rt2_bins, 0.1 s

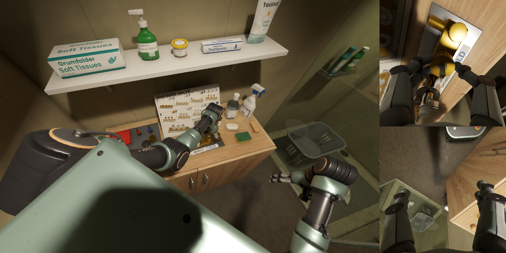R 462 -258 1012, 0 0 -100, 0 100 0, 126, tips 0 -75 146, 12 74 147, -12 74 147. L 575 178 915, 0 0 -100, -33 -94 0, 39, tips 0 29 145, 12 -27 146, -12 -27 146. Base. Head 32 54. Camera 117 38 1661, 50 31 -81, 53 -85 0

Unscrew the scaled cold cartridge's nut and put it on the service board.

0 128 128 128 128 128 128 0 128 128 128 128 128 128 128 128 128 128 128 129 128 128 168 205 128 128 128 128 128 128 128 128 128 128 128 128 128 128
